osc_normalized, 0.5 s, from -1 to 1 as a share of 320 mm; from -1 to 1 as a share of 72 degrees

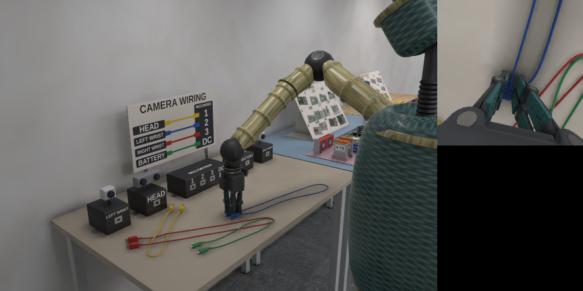R 649 -27 840, -1 1 -100, -95 32 1, 18. Base. Camera -122 969 1485, 61 -73 -30, -77 -63 -3

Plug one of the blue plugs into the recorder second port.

[0.011, -0.008, 0.091, 0.000, -0.002, -0.028, 1.00, 0.000, 0.000, 0.000]
